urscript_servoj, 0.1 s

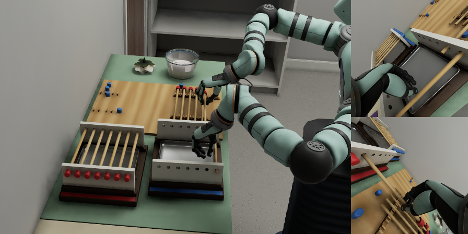R joints 103 36 -83 108 72 -95 117, 536 28 94, 23 -4 -97, 95 22 22, 3, tips 13 31 105, 21 47 105, 6 47 105. L joints 66 86 -50 123 98 -94 97, 480 293 83, -17 -4 -99, -96 -20 17, 3, tips 12 -31 105, 20 -47 105, 5 -47 106. Torso joints 195. Base. Camera 337 1357 890, 18 -82 -54, -97 -25 4
servoj([1.7956, 0.6335, -1.4548, 1.8852, 1.2527, -1.6610, 2.0454]) # right
rq_move(244) # right
set_thumb([0.013, 0.031, 0.105]) # right
set_index([0.021, 0.047, 0.105]) # right
set_middle([0.006, 0.047, 0.105]) # right
servoj([1.1544, 1.4946, -0.8660, 2.1533, 1.7033, -1.6473, 1.6932]) # left
rq_move(244) # left
set_thumb([0.012, -0.031, 0.105]) # left
set_index([0.020, -0.047, 0.105]) # left
set_middle([0.005, -0.047, 0.106]) # left
set_torso([0.195])
set_base([0.000, 0.000, 0.0000])

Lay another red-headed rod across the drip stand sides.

servoj([1.8407, 0.5126, -1.4671, 1.8029, 1.2881, -1.6929, 2.0951]) # right
rq_move(255) # right
set_thumb([0.015, 0.041, 0.102]) # right
set_index([0.019, 0.042, 0.104]) # right
set_middle([0.005, 0.042, 0.103]) # right
servoj([1.1533, 1.4962, -0.8651, 2.1532, 1.7034, -1.6456, 1.6911]) # left
rq_move(246) # left
set_middle([0.005, -0.048, 0.106]) # left
set_base([0.000, 0.000, -0.0002])
